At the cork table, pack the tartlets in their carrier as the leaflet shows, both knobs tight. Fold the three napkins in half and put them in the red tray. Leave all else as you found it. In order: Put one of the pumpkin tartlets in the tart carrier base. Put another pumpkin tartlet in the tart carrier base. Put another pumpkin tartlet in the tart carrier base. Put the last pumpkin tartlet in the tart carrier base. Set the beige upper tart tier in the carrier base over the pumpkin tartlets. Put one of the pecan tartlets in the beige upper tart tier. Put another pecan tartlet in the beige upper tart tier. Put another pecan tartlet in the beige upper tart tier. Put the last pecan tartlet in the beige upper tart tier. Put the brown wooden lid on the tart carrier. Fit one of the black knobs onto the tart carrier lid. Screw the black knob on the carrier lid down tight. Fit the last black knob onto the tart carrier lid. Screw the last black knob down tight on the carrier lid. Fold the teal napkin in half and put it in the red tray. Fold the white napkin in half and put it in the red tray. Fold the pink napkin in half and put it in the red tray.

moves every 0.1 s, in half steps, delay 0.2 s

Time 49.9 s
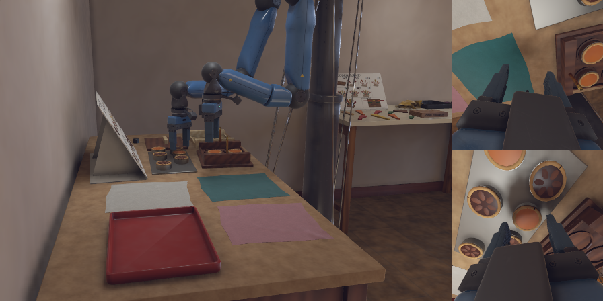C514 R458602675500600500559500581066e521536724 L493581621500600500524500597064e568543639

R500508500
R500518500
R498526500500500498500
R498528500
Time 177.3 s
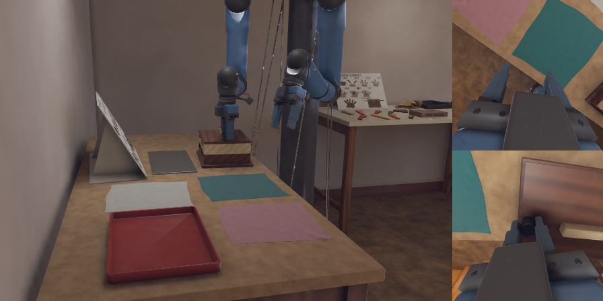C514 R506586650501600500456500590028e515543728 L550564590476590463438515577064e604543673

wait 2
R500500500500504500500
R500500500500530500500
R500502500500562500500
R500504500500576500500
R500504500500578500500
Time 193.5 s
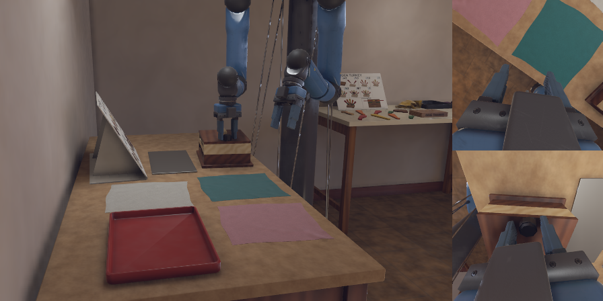C514 R506587649500600500408500461044e515543728 L550564590476590463438515577064e604543673

R500498500500500500493
hold
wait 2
R500500500500500500493
R500500500500500500493
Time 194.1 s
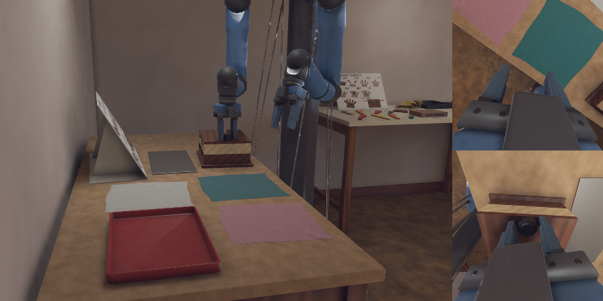C514 R506586650500600500408500461037e515543728 L550564590476590463438515577064e604543673

R500500500500500500493
R500500500500500500493
R500500500
hold
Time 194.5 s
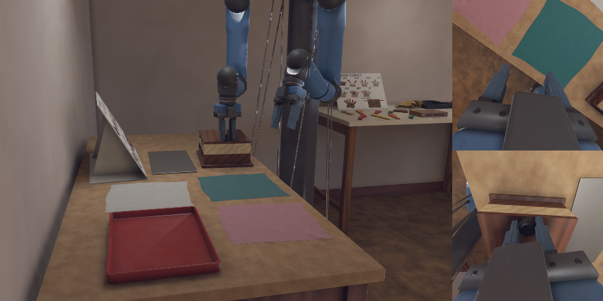C514 R506586650500600500408500461029e515543728 L550564590476590463438515577064e604543673

R500500500500500500493
R500500500500500500504
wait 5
R500500500500510500500
R500500500500540500500
R500500500500566500500
R500500500500576500500
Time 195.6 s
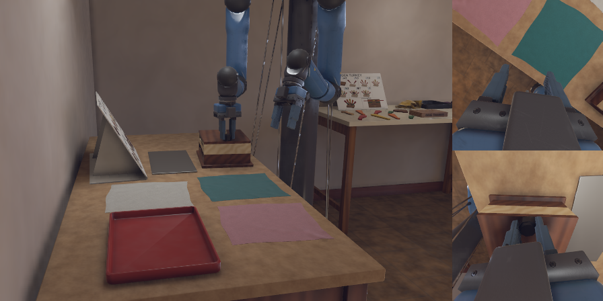C514 R506586650500600500405500468028e515543728 L550564590476590463438515577064e604543673

R500500500500578500500
R500500500500580500500
R500500500500580500500
R500500500499578499500
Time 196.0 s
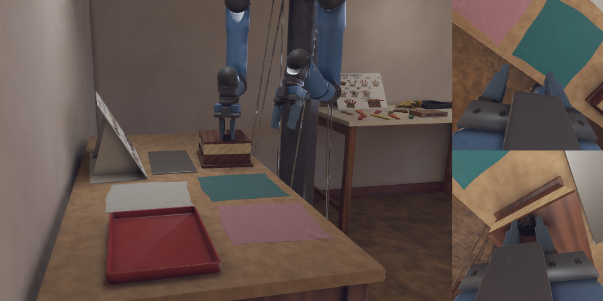C514 R506587650500600500403500525028e515543728 L550564590476590463438515577064e604543673

R500500500499578499500
R500500500500578500500
R500500500499578499500
R500500500499578499500
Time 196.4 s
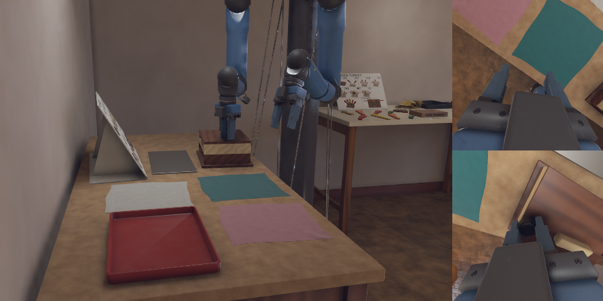C514 R506587650500600499434500575028e515543728 L550564590476590463438515577064e604543673

R500500500499578499500
R500500500499580499500
R500500500499580499500
R500500500499578499500
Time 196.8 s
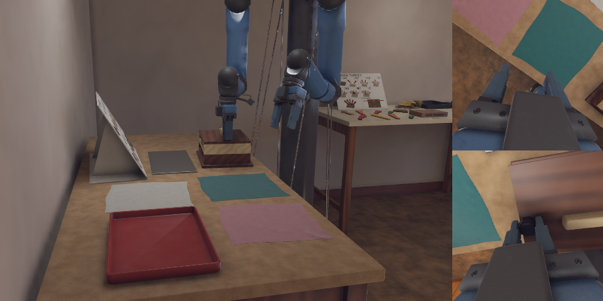C514 R506587650500600499487501599028e515543728 L550564590476590463438515577064e604543673

R500500500499578499500
R500500500499578499500
R500500500500578500500
R500500500500578500500
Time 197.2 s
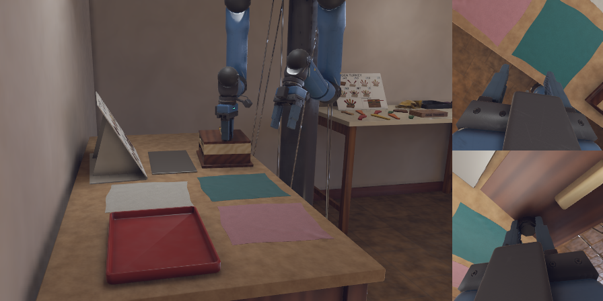C514 R506587650499600499545501589028e515543728 L550564590476590463438515577064e604543673

R500500500499580499500
R500500500499570499500
R500500500500538500500
R500500500500512500500
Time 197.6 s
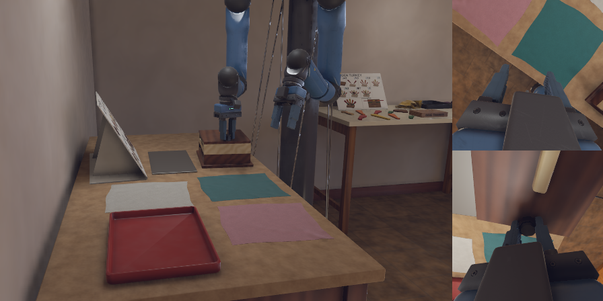C514 R506587650499600499587501549028e515543728 L550564590476590463438515577064e604543673

hold
hold
R500500500500500500516
hold
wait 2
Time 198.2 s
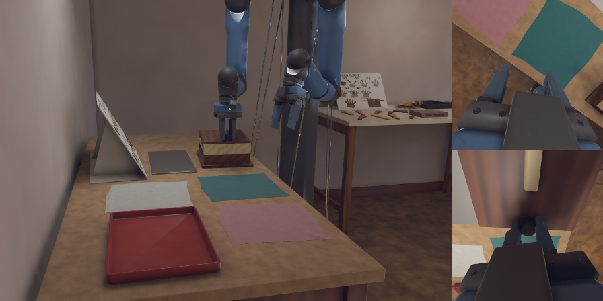C514 R506587650499600499592501539028e515543728 L550564590476590463438515577064e604543673

hold
hold
hold
R500498500500486500500
R500498500500446500500
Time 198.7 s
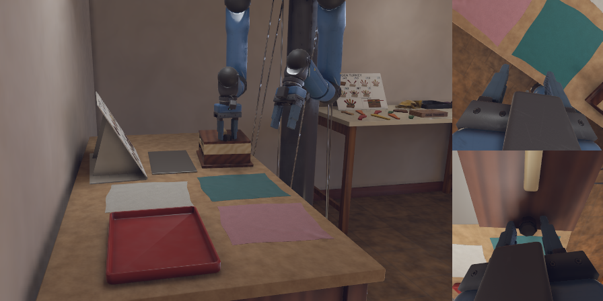C514 R506587650499600499592501539044e515543728 L550564590476590463438515577064e604543673

R500500500500410500500
R500500500500396500500
R501500501500392500500
R501500501499392501500
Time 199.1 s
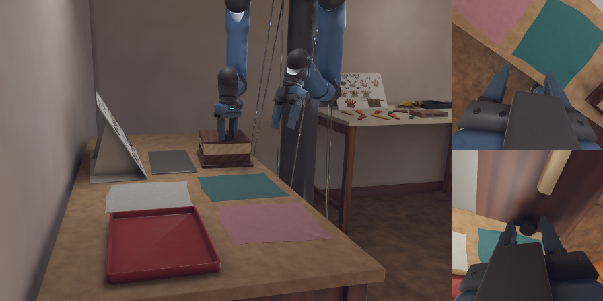C514 R506587649500600499572501570044e515543728 L550564590476590463438515577064e604543673

R500500500499392501500
R500498500501392501500
R500498500501392501500
R500500500500392500500
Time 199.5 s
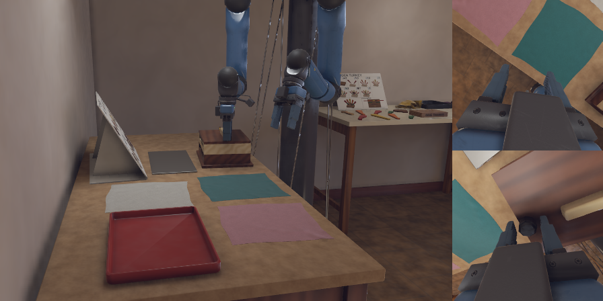C514 R506587650500600499498501600044e515543728 L550564590476590463438515577064e604543673

R500500500500394500500
R500500500500394500500
R500500500500392500500
R499500501499392501500
